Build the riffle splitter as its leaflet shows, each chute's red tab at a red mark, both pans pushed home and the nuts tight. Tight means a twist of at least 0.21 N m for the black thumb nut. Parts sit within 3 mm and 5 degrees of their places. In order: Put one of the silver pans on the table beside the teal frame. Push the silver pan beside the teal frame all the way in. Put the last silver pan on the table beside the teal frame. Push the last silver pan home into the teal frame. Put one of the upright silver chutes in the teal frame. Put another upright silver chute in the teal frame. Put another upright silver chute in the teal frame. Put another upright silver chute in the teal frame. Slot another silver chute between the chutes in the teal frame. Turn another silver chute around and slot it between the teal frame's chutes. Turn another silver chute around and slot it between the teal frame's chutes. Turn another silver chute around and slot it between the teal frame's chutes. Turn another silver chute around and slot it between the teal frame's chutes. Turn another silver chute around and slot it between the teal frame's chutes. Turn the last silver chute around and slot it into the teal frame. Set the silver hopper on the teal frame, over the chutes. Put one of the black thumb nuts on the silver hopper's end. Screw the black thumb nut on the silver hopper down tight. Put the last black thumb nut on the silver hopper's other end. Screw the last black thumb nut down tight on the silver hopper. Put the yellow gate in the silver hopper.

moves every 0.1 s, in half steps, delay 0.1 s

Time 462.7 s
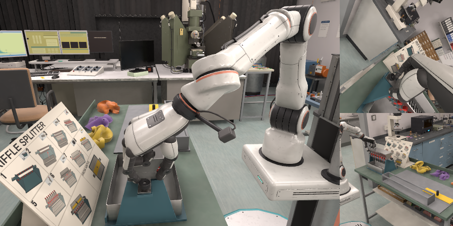C520 R489585366493595529403500475020t522537676i521595678m509561605r486557594l470556585e599495429

R490500478i500502500
R513496475
R515496471
R506496470t503503500
R501496468t504505500
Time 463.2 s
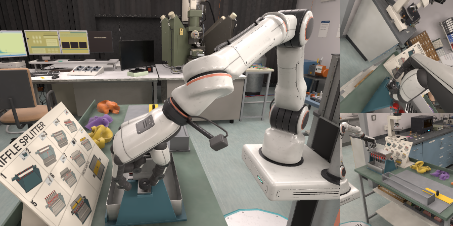C520 R486586359493595529403501476025t519533677i522596678m509562605r486557594l470556585e594498424

R523498485t504507499
R557498506t503508499
R550496522t501502499
R513496527t499499500
R491500530
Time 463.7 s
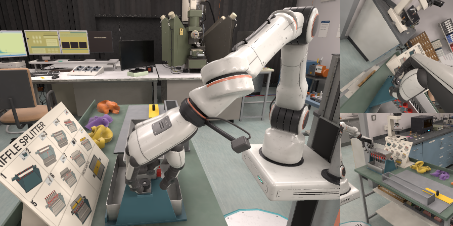C520 R494585358492595529403499475020t523539676i522599678m509562605r486557594l470556585e598496426

R490500535i499496500
R497500535t499499500i499494499
R502500537i500493499
R480498517i500493499
R446496494i500495499
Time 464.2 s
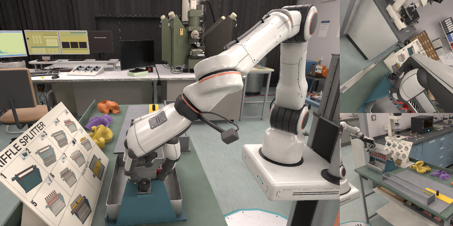C520 R492586366493595529403500475020t521537676i521596678m509561605r486557594l470556585e599495429

R450500482i500499500
R489502479i500502500
R513496475
R515496471t503501500
R506496470t504503500
